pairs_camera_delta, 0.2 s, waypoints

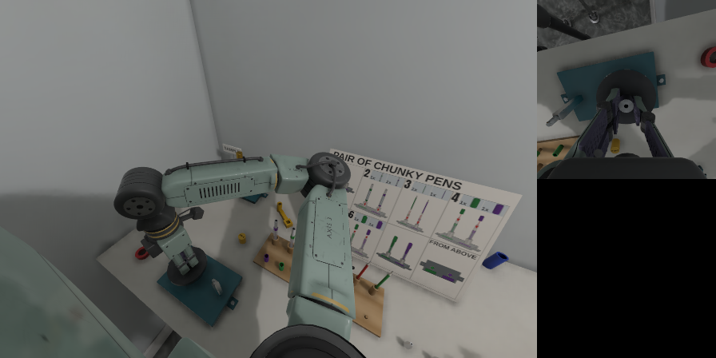R -218 212 467, 0 77 64, -76 -42 50, 20. Base. Camera 1345, 0 -77 -64

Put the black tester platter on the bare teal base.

position x=-1 y=+0 z=+1 rotation rx=+0.0 ry=+0.0 rz=+0.1 grip=-10
